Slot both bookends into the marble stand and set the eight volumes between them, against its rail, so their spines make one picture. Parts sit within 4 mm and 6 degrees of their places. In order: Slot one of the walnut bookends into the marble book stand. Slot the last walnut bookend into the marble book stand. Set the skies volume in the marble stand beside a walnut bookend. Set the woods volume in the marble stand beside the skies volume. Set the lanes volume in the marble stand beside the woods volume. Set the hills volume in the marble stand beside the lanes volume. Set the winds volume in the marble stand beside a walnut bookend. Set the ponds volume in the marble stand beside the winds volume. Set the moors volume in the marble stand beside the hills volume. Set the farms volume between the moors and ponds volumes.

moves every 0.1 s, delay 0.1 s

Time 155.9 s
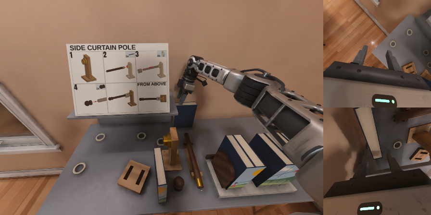C537 R526591386474597498508500400054e566538320 L383565270470587540579500561054e380540182 E483537

hold
R497512500
R494525500
R492532500
R492532500
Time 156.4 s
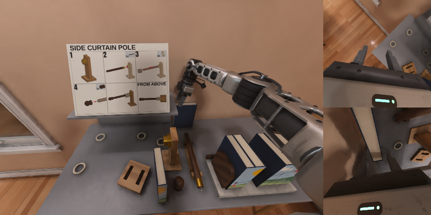C537 R524598386474597498508500400054e564542320 L383565270470587540579500561054e380540182 E483537

R493530500
R493525499
R496515500
R498509499500500499460
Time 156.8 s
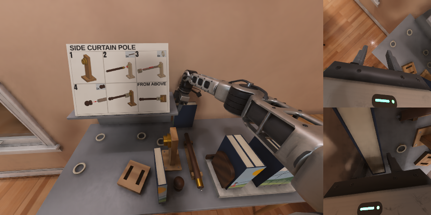C537 R521608386473596499507501400054e560546320 L383565270470587540579499561054e380540182 E483537

R499509499500500498460
R499509499500500498460
R499509499500500498490
R499508499500500498490
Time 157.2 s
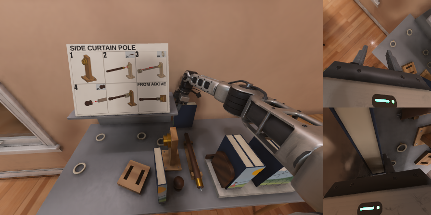C537 R521608386472596498507500400033e560546320 L383565270470587540579499561054e380540182 E483537

R499508499500500498490
hold
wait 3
R500496499500499498500
R501481497500498498500
